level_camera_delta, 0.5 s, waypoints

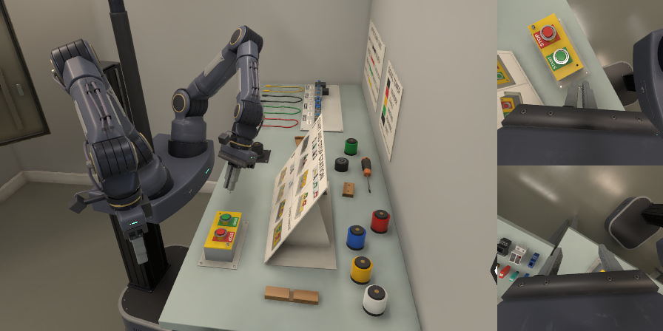R -267 568 609, 0 100 0, -46 0 89, 67. L -86 645 942, -30 89 -33, -74 0 68, 8. Base. Camera 769, -2 52 85, 100 4 0

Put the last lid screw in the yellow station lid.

R500500500 L468532453500502500492 B500500500
